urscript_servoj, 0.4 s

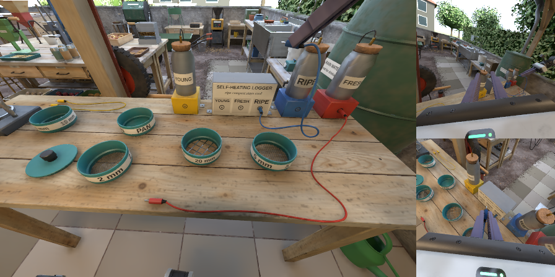R joints 133 44 -98 88 -62 73 5, 538 -139 1155, 47 44 -77, 68 -73 0, 11. L joints 169 102 -114 105 123 -66 -173, 425 394 1247, 80 -59 -10, -51 -76 41, 30. Torso joints 244. Base. Camera 152 10 1217, 71 8 -70, 11 -99 0
servoj([2.3255, 0.7746, -1.7083, 1.5421, -1.0848, 1.2764, 0.0934]) # right
rq_move(233) # right
servoj([2.9544, 1.7722, -1.9862, 1.8303, 2.1492, -1.1503, -3.0139]) # left
rq_move(195) # left
set_torso([0.244])
set_base([0.000, 0.000, 0.0000])

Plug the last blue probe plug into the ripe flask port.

servoj([2.2994, 0.8516, -1.8326, 1.5671, -1.2591, 1.1857, 0.2387]) # right
rq_move(254) # right
servoj([2.9540, 1.7755, -1.9860, 1.8332, 2.1484, -1.1504, -3.0143]) # left
set_torso([0.245])
set_base([0.000, 0.000, 0.0005])
